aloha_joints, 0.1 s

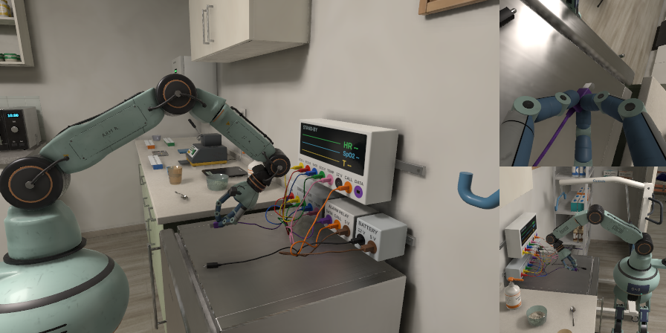R joints 90 54 77 18 91 -106, 26 -450 82, 22 64 -73, 96 -1 29, 6, tips 0 -13 145, 5 3 142, -12 8 146. Torso joints 281. Base. Camera -850 -195 483, 90 -36 -24, -37 -93 0
[1.579, 0.947, 1.344, 0.319, 1.594, -1.846, 0.04, 0.000, -0.013, 0.145, 0.005, 0.003, 0.142, -0.012, 0.008, 0.146, 0.281, 0.000, 0.000, 0.000]

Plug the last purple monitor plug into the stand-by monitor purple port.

[1.638, 0.858, 1.408, 0.356, 1.498, -1.634, 0.00, 0.000, -0.006, 0.142, 0.004, 0.003, 0.141, -0.005, -0.002, 0.141, 0.281, 0.000, 0.000, 0.000]
